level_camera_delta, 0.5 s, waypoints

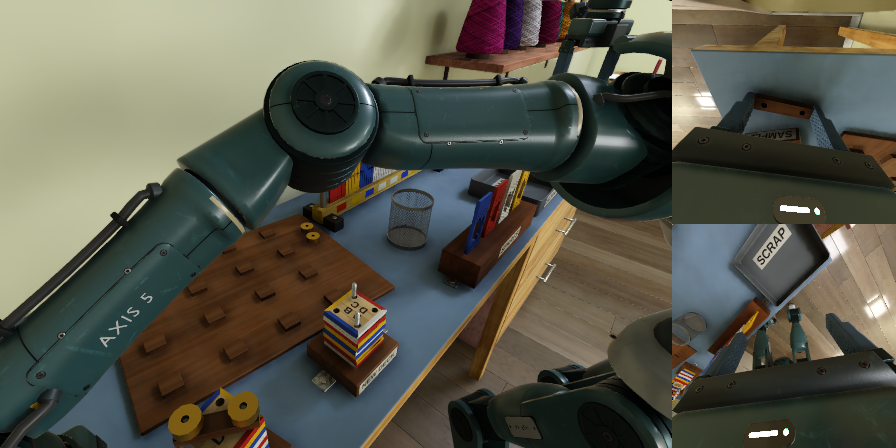R 517 138 782, 0 100 0, 96 0 29, 110. L -186 425 112, 12 99 8, -57 0 82, 76. Base. Camera 439, 1 53 84, 100 -2 0

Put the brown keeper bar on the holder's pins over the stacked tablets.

L500461500500500500489 B500500500
